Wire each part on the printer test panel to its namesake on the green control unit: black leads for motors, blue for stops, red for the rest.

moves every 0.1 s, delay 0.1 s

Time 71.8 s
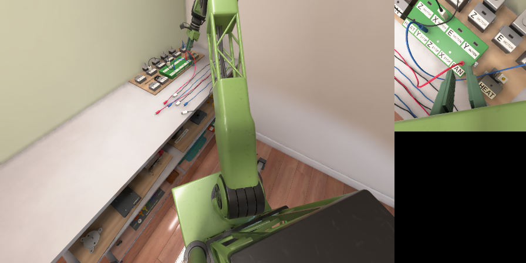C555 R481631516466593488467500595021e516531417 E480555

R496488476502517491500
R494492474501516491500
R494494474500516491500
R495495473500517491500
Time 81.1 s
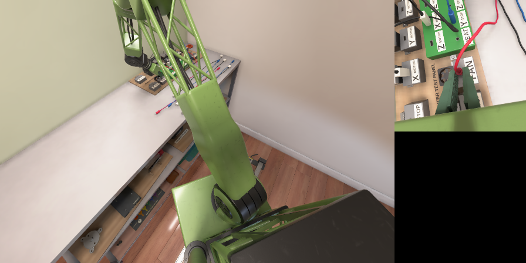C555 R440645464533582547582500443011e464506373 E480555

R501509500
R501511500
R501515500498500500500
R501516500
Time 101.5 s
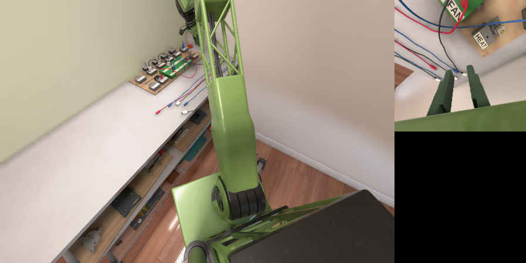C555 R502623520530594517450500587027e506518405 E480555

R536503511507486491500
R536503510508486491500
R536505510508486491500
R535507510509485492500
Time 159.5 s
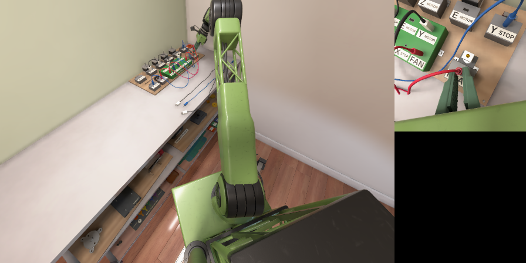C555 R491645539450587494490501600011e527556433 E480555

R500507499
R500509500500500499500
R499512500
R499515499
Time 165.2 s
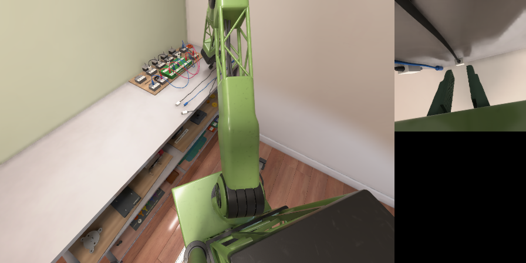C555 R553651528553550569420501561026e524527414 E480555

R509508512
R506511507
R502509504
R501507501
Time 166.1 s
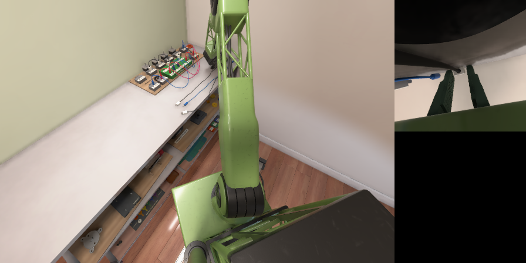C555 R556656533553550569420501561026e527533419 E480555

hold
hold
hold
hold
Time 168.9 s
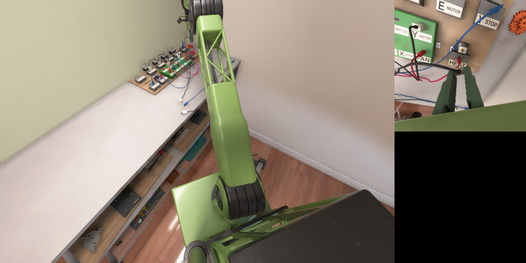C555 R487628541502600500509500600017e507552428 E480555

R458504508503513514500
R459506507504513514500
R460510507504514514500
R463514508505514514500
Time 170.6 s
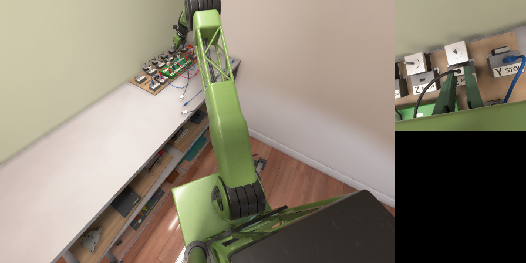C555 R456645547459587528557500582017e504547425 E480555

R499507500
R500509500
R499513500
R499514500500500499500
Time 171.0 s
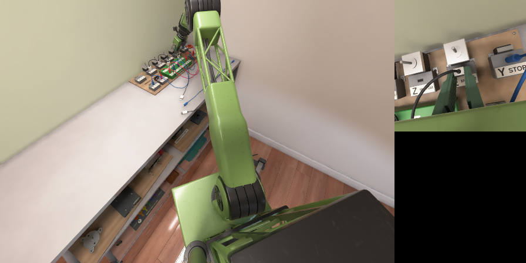C555 R455648547458586528557501582017e504548426 E480555

R499517501
R499514500499500499500
R499513500
R499507500
R499502500499500500500
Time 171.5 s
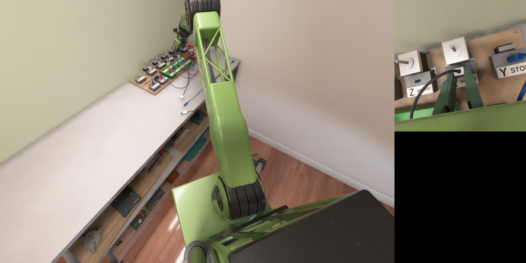C555 R455649548458586529557500582017e503548426 E480555

R499500500
hold
hold
R500500500500500500510
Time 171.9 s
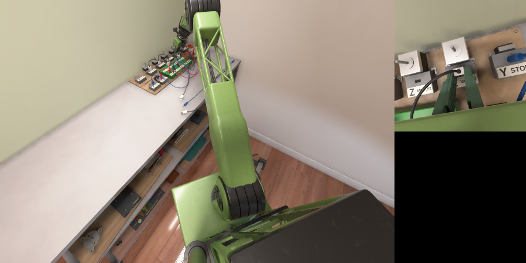C555 R455649547458586528557501582017e503548426 E480555

hold
hold
hold
R502494498
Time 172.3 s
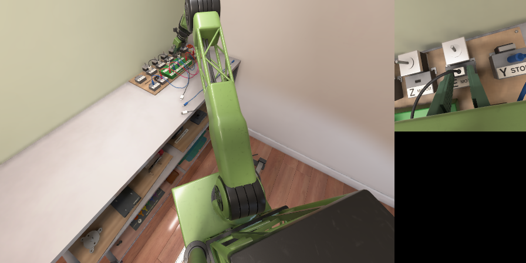C555 R455649547458586528557501582027e503548426 E480555

R506484495
R509476494499501498500
R508474495496504494500
R506472491493507491500
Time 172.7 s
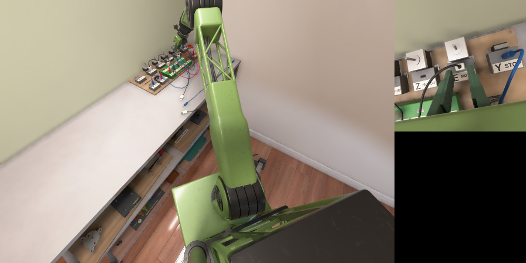C555 R458643546459587528557500582027e505544423 E480555

R507467482491510489500
R509468471489511488500
R509476460488510487500
R509485452488510488500
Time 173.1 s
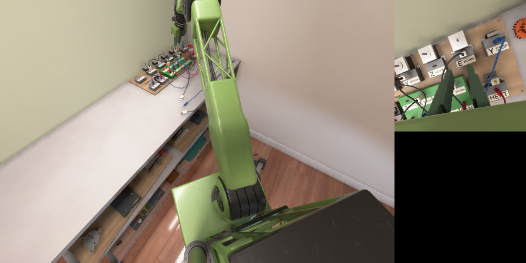C555 R461629538476595520568501573027e501536417 E480555

R508489448488511489500
R508493447487511489500
R508496447486510489500
R507498447486510490500
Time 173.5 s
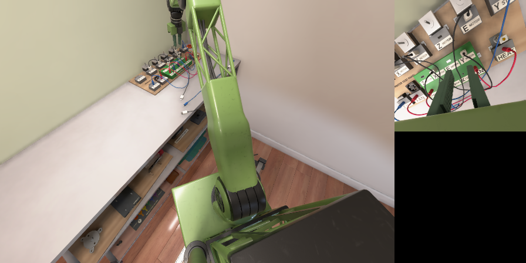C555 R464624519493599508578501563027e498524408 E480555

R506498446486510491500
R506499445485511491500
R506500446484511492500
R506501446484510493500
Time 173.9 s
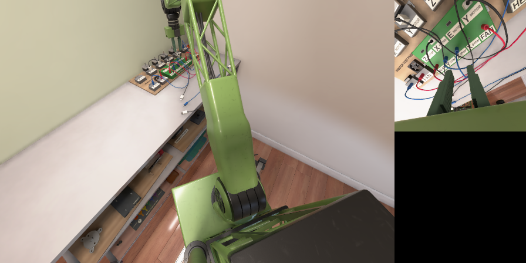C555 R468623493508599485588500548027e495517401 E480555

R506502445484510493500
R505503445484511494500
R505504446484511495500
R505505446483511496500
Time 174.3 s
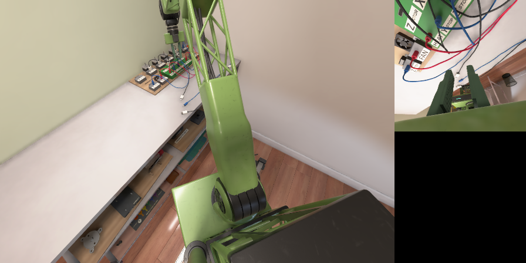C555 R470623469514591462594500533027e494512396 E480555

R504509447483511496500
R504514449483510497500
R503520452483510498500
R503528461483511498500
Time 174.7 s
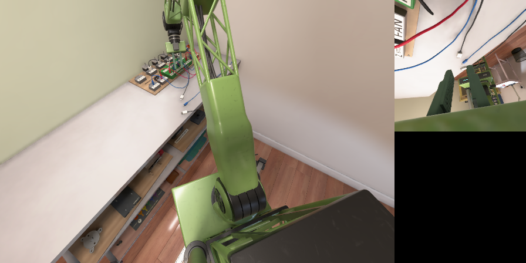C555 R472627447511579440598500518027e495511395 E480555

R502534474483511499500
R500534486483511500500
R499529493484510500500
R499521497488508500500
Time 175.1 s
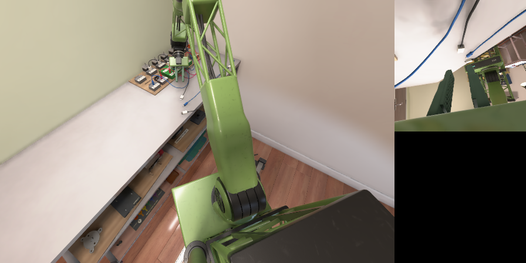C555 R473640434501561421600500501027e496521405 E480555

R499514499492505500500
R499507499496503500500
R499503500
hold
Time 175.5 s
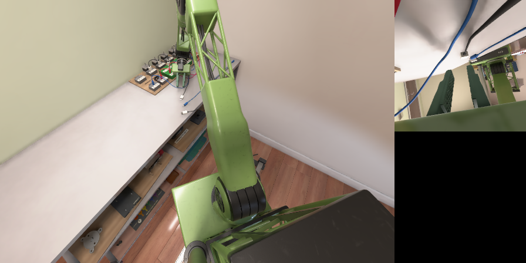C555 R472647433494550414600500493027e497530412 E480555

hold
hold
R502503492500503501500
R503507484500507501500
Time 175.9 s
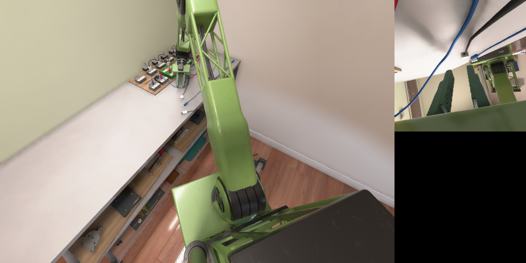C555 R472647433493550414600500492027e497530412 E480555

R504508482500508500500
R503508483500508500500
R503508483500509500500
R503508483500508500500
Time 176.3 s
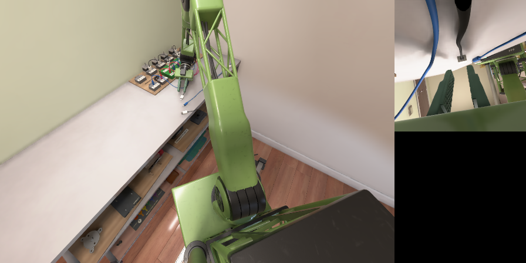C555 R474650425482550415598500480027e501527411 E480555

R501510488
R500511493500501500500
R499510496
R500507498
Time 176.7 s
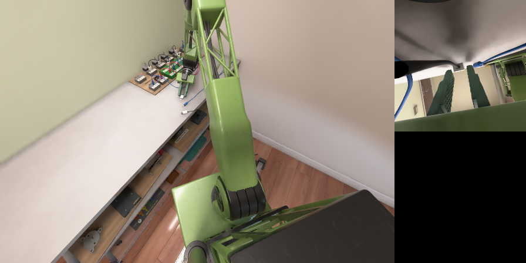C555 R474655420478550416597500474027e503527411 E480555

hold
hold
R500501501500500500473
hold
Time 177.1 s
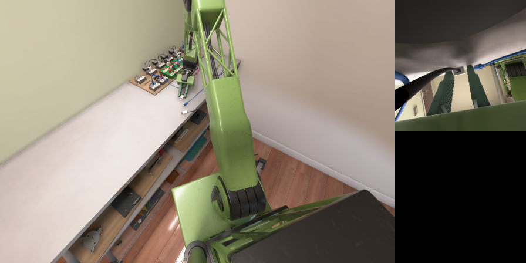C555 R474656420478550416597500474027e503528412 E480555

hold
hold
hold
hold
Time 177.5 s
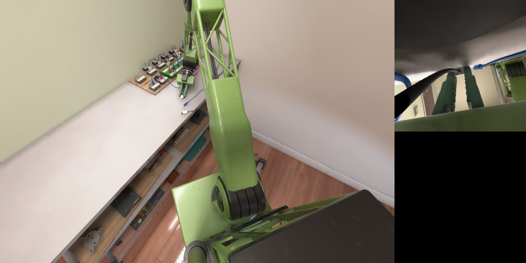C555 R474656420478550416597500474017e503528412 E480555

R500495500503498500500
R501486500507495499500
R501474501510492498500
R501467503513490497500
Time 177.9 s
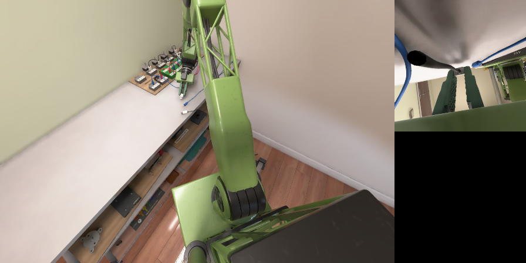C555 R474652420482555419598501479017e502524409 E480555

R500463506515489497500
R500460510515488498500
R498463518515488499500
R495468527515488500500
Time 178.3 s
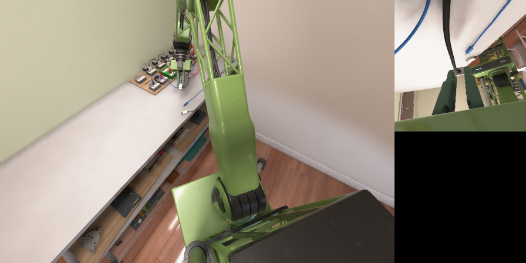C555 R474635424497573431600500496017e500508393 E480555

R493475535515488501500
R492483540514489501500
R493488543514489502500
R492492544515488503500
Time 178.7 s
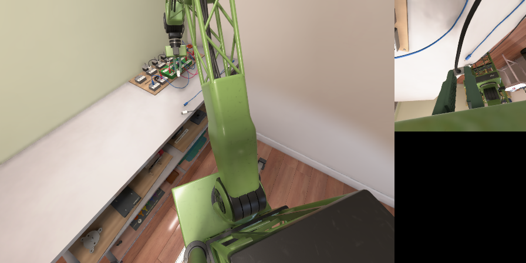C555 R472625440507586449599500514017e497501385 E480555

R491495544515488503500
R490497545515489504500
R490499546515489505500
R491499545515488505500
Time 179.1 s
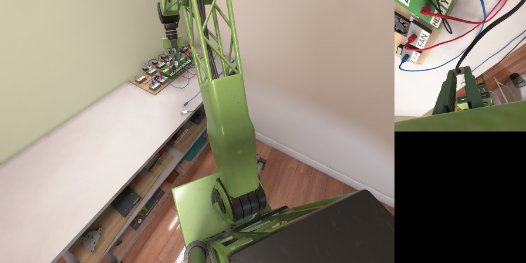C555 R468623460509595471595501531017e495502385 E480555

R491501545515488506500
R490503545514488507500
R491504546514489507500
R490506546513489508500
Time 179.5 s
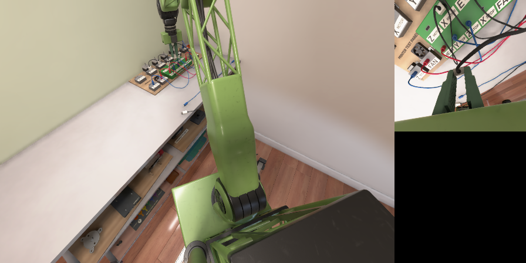C555 R463623479504600493588500548017e495504388 E480555

R490506545513488509500
R489508545513488509500
R490513543513489510500
R491518541512489510500
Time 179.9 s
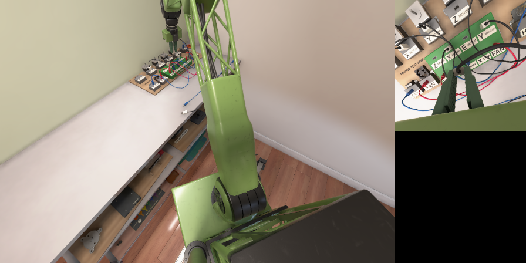C555 R459625499491599511578500563017e496509393 E480555

R492524533511488511500
R493530523511488512500
R497529513510489512500
R498526506508490511500
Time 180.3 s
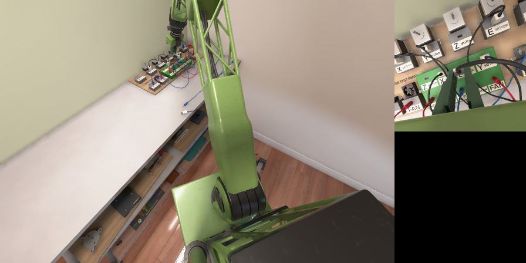C555 R456636512472593524565500576017e499516401 E480555

R499520502507492509500
R501513501505495506500
R501507500502498503500
hold
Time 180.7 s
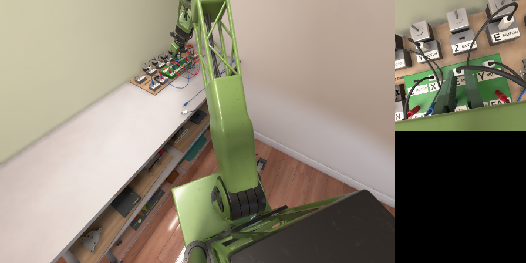C555 R455643513459587528557500582017e503519405 E480555

R500501499
hold
hold
hold
R499503500501499500500
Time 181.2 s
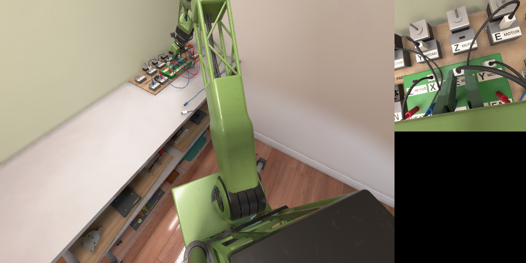C555 R455643513459587528557500582017e503519405 E480555

R498505500
R499507500
R500507500
R500509500
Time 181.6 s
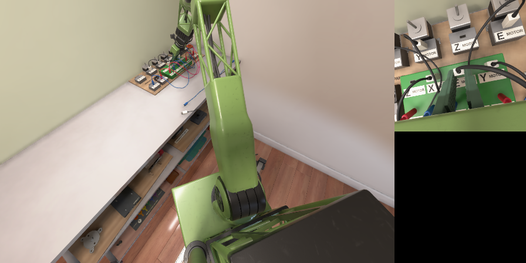C555 R455646513458586529556500583017e503520406 E480555

R499512500500500499500
R499515500
R498518500
hold
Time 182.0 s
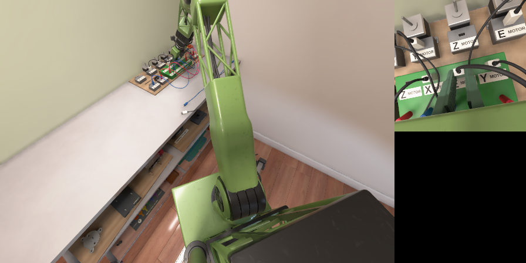C555 R455648513458586530556499583017e502521407 E480555

hold
R499508500
R499502499
R499501499
hold
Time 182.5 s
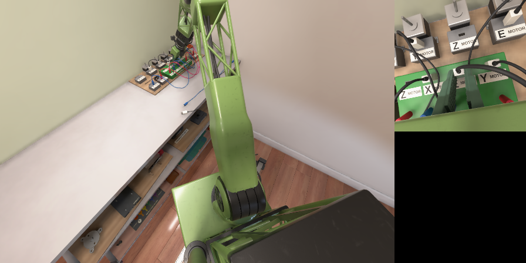C555 R455648513459586530556499583017e503521407 E480555

hold
R499501499499500500510
hold
hold
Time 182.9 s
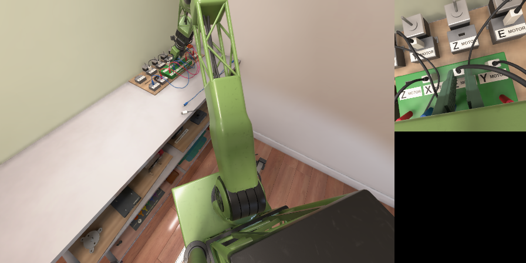C555 R455648513459586529556499583020e502521407 E480555

R500499500
R503494499
R507484496
R508476494499498498500
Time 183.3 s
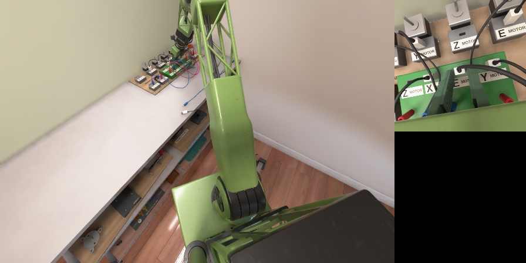C555 R456646512459587529556499583027e503521406 E480555

R507475495497494495500
R509475497495491491500
R517471497493489488500
R527471497493488487500
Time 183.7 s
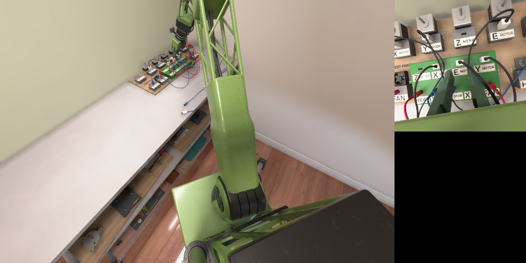C555 R460634510465592520548499588027e504516402 E480555

R538478500494488486500
R544485502494488486500
R546490503495487485500
R547494503496487485500
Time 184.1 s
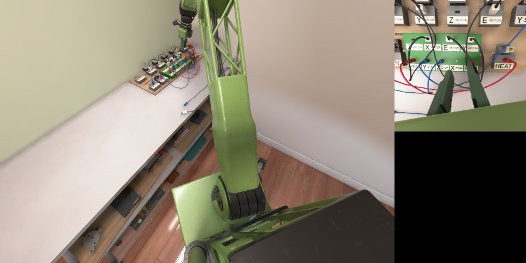C555 R477625510483598506530499595027e508515403 E480555

R548496503496488485500
R549498504497488485500
R548499505498487485500
R547498505499487485500
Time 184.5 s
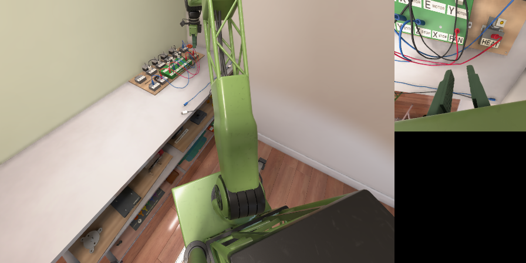C555 R498623512504600500511499599027e512517405 E480555

R548500505499488484500
R548501505500488484500
R548502505501487485500
R548503505502487485500
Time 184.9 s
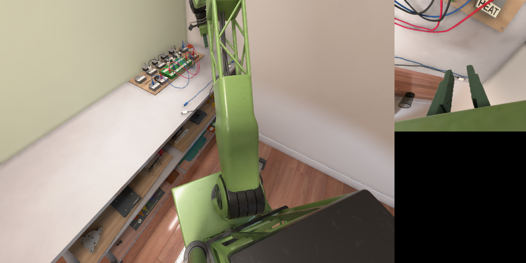C555 R519623514527596503492499600027e516518406 E480555

R548503506502487485500
R547506506503487485500
R546507506504487485500
R545509506505487485500
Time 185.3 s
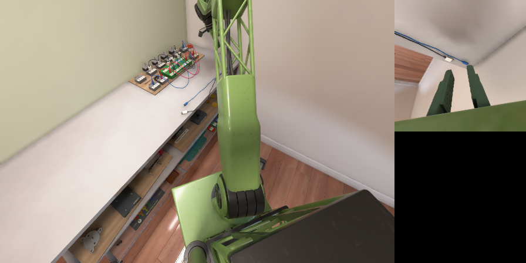C555 R540624516546588513473500596027e521516406 E480555

R545514506505487485500
R540520505506488486500
R532527505506488487500
R524531504506488488500
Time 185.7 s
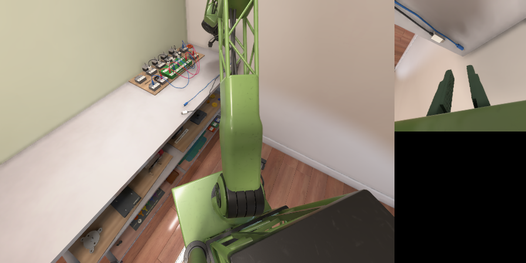C555 R558631519560575529456500590027e526516406 E480555

R515532503507489489500
R507530502507489490500
R502527501507489490500
R500522501507489490500
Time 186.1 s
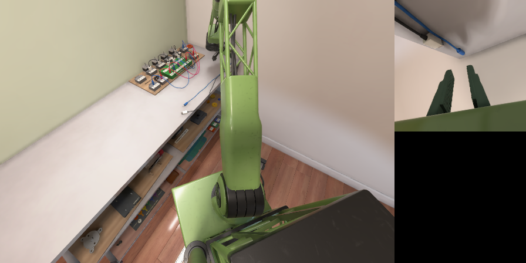C555 R565644520565560547442500581027e528521410 E480555

R499516501506492493500
R500511501504495496500
R500504501
hold
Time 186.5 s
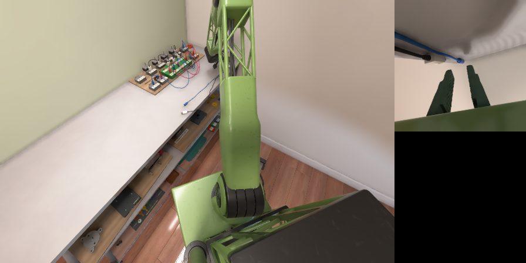C555 R564650521564551558433500575027e527526414 E480555

hold
hold
R507502506500503499500
R514504512500506499500
R517506516500508500500
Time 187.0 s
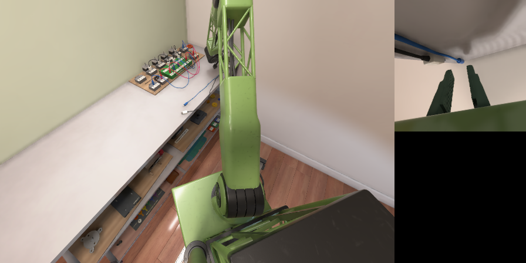C555 R565650522565550557435500576027e528527415 E480555

R516504514500508500500
R512507510
R508511506500501499500
R504509503
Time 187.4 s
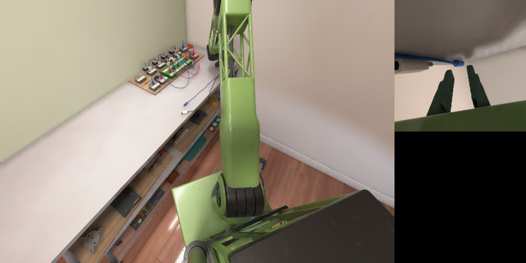C555 R572653528571550550442500582027e530534420 E480555

R500507500
hold
R500502500
hold
